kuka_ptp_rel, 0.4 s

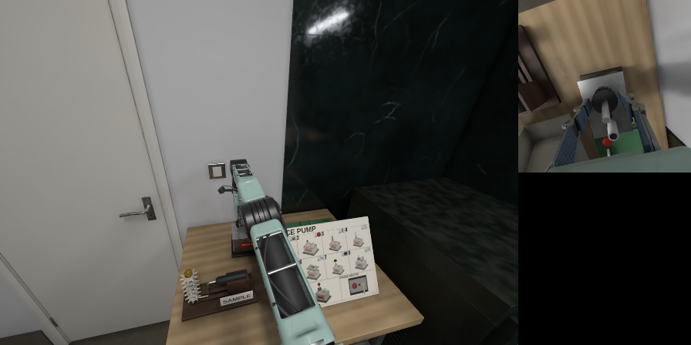R joints -6 70 -10 28 10 81 93, 737 40 159, 2 0 -100, 100 -4 2, 62. Torso joints 445. Base. Camera 10 115 754, 88 -20 -43, -22 -98 0

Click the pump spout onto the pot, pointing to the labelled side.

PTP_REL {A1 1.39, A2 -3.22, A3 -0.42, A4 1.38, A5 -0.57, A6 2.00, A7 -1.64}
